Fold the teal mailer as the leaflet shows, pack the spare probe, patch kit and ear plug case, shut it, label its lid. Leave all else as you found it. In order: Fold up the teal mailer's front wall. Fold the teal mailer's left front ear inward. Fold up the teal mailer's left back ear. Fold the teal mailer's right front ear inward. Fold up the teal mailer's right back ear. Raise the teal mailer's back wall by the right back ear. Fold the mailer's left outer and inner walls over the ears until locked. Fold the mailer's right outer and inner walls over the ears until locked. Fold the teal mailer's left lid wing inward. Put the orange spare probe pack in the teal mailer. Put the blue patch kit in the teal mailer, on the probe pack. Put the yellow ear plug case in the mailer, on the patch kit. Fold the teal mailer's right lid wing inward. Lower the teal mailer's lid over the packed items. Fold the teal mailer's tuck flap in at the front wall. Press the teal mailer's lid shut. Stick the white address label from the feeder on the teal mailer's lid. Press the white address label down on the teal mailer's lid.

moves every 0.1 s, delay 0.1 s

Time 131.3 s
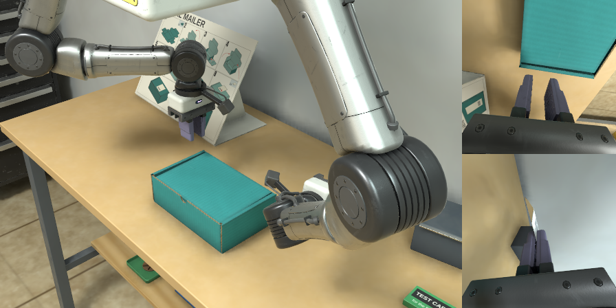C533 R551658464564521574514402516000e542591373 L478661523500600500425500434021e397607525

R449501520501502500500
R448501520500502500500
R448501519500503500500
R448501519500503500500
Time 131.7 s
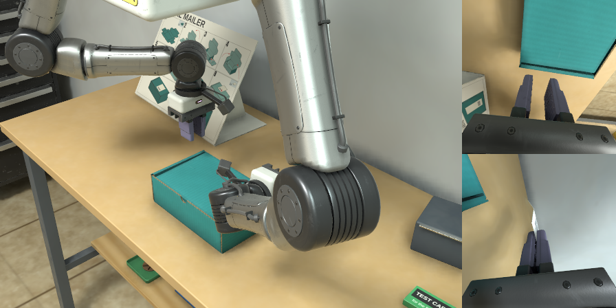C533 R528659473567521571514402515000e527600378 L478661523500600500425500434021e397607525

R448501520500502500500e464516521
R449501520500502500500e464514523
R449501519500503500500e461511524
R448501519500503500500
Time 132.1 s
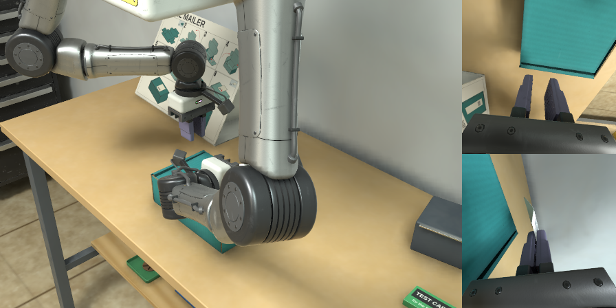C533 R506659482570521568515402515000e511607387 L478661523500600500425500434021e397608525

R449501519500503500500
R452501518500502500500
R470501511500501500500
R491500504
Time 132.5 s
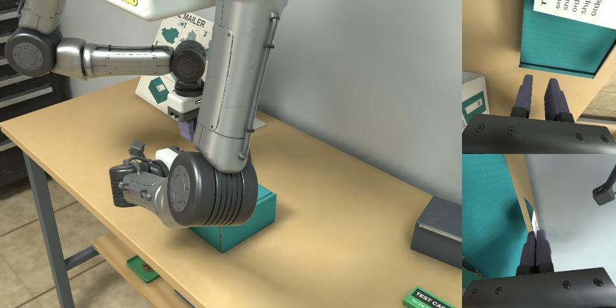C533 R486659489573520565515402514000e493610399 L478661523500600500425500434021e397607525

hold
R501500499
R499501500
R500507500
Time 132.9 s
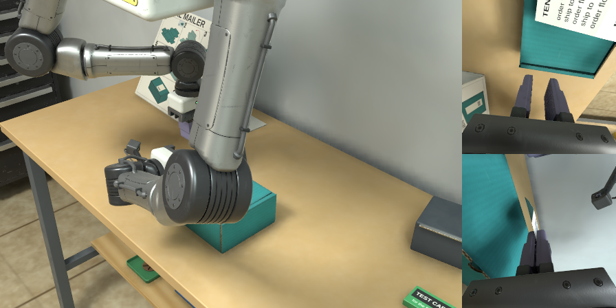C533 R484659490573520565515402514000e491610401 L478661523500600500425500434021e397607525

R500513500 L502500498
R500513501 L511503487
R500511500 L522505474e522510479
R500511498 L528506466
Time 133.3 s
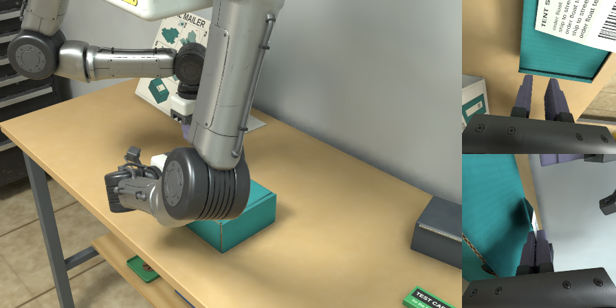C533 R484664490573520565515402514000e491611403 L480662521500600500425500434021e399608524

R498512497 L528506466
R496513498 L526507469
R497512497 L524510471
R498511497 L515519479
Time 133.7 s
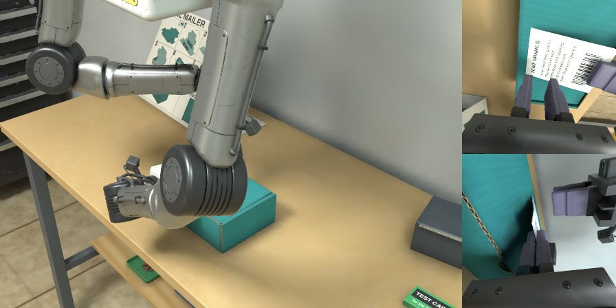C533 R483669489573520565515402514000e490612406 L492665507500600500425500434021e411613513

R498510498 L506526490
R498506500 L501525497
L500519499
L500511500
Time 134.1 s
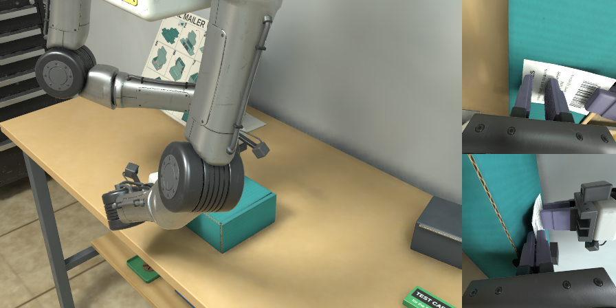C533 R482673488573520565515402514000e489612409 L496675501500600500425500434021e416614510

R500500500500501500512
hold
hold
R500499500500500500500
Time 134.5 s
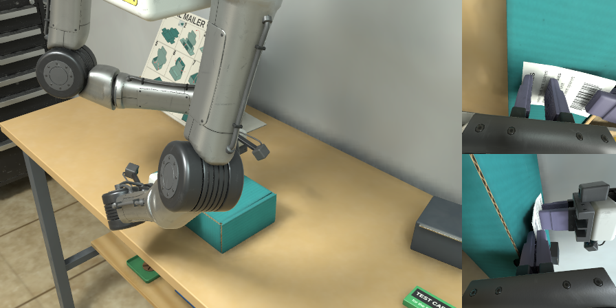C533 R482673488573521565515402514000e488612409 L496676501500600500425500434021e416614511

hold
R500500499
R499501498
R495499494
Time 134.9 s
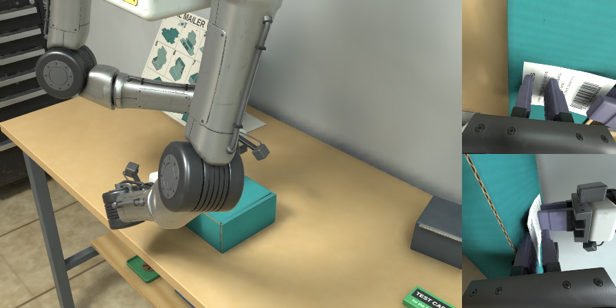C533 R482673489573520565515402513011e489612409 L496676501500600500425501434020e416614511

R489498489 L499505500
R482496483 L499501499
R479494480499500501509 L498495499
R478487475497500503500 L493489494
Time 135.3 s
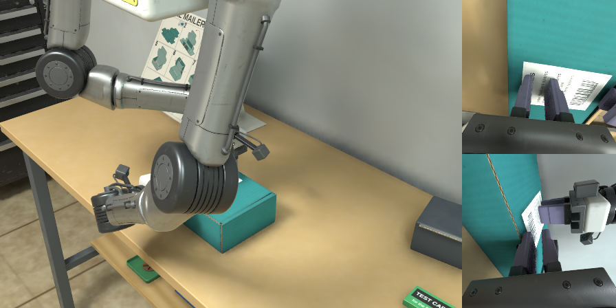C533 R477671484573521565516402514012e486611407 L496675501500600500425500434021e416614510

R482482472494500507522 L486486488
R498481468491500510500 L478491480
R515483466489500512523 L475499477
R526485465488500512500 L482507482
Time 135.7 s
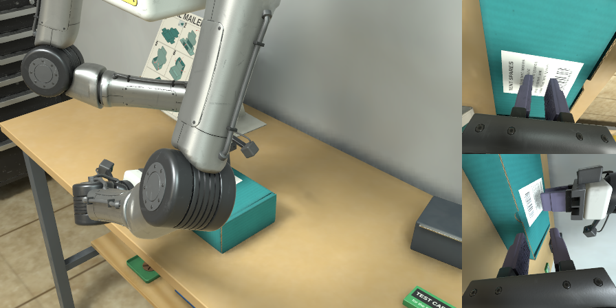C533 R473664471570536562527407524037e485606392 L488671494500600500425500434021e410612508

R528485466488500513518 L490512490
R529485467489500513500e530478460 L497513497
R526486469490500512500e530479466 L499512500
R516492481494500507500
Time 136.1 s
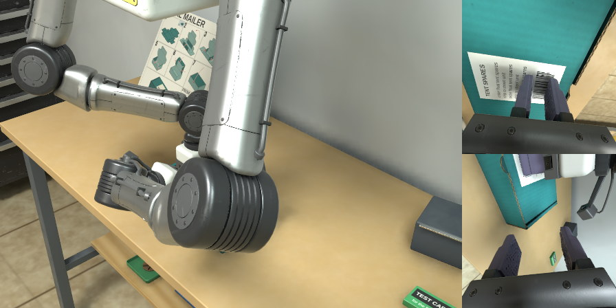C533 R483658458561558555543418538060e497596372 L484675490500600500425500434021e406610506

R505497494
L499504501
hold
hold
hold
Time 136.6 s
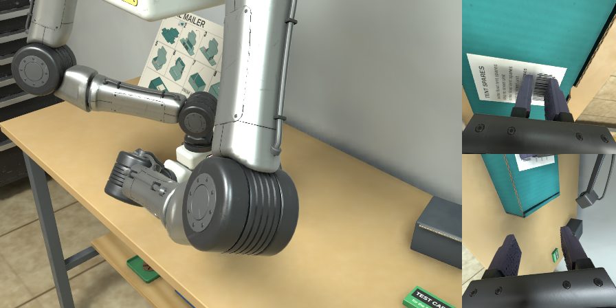C533 R487656453557564551548423542060e501593366 L485676490500600500425500434021e407611506

L500488501
L499473502500500501504e494497495
R500500500 L496465507
R500500499499500500500 L492466513500500500515
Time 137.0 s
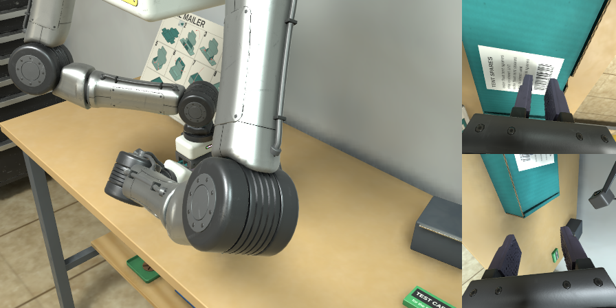C533 R487656453557564551548423542060e501593366 L484668491500600500425500434021e405610505

L487473524
L482479531500500500518
L480482535
L479484536500500500515
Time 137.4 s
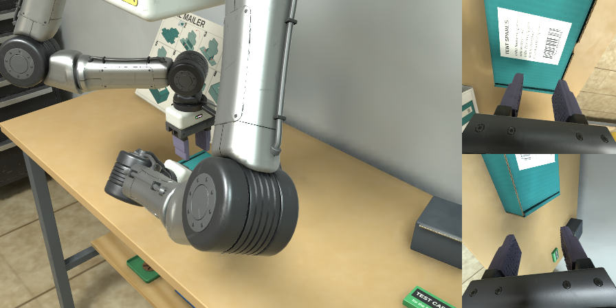C533 R487656453557564551548423543060e501593366 L478657502500600500425500434048e398608511

L479486537
L481487534
L489491521
hold
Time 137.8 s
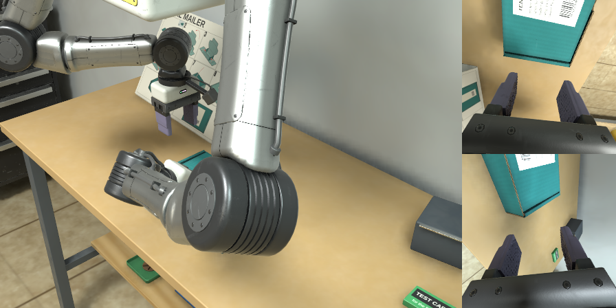C533 R487656453557564551548423543060e501593366 L470651517500600500425501434060e389603522

hold
hold
hold
hold
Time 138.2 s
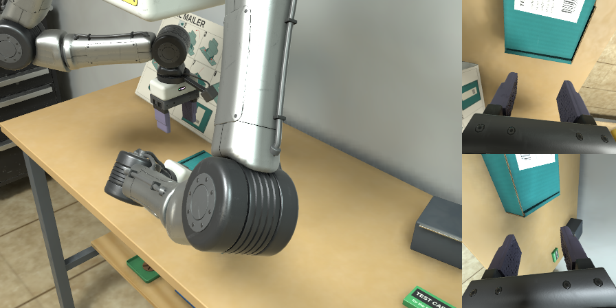C533 R487656453557564551548423543060e501593366 L470651518500600500425500434060e388603523

hold
hold
hold
hold
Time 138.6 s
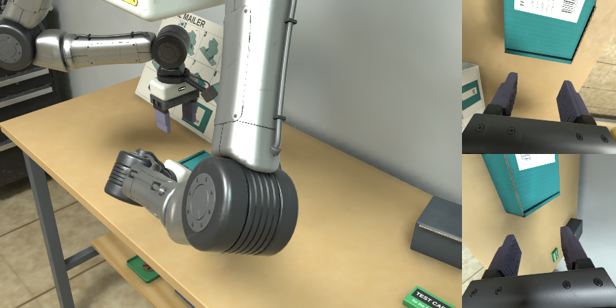C533 R487656453557564551548423543060e501593366 L470651518500600500425500434060e388603523

hold
hold
hold
hold
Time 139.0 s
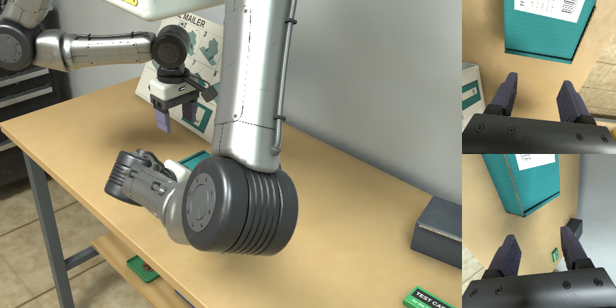C533 R487656453557564551548423543060e501593366 L470651517500600500425500434060e388603523

done
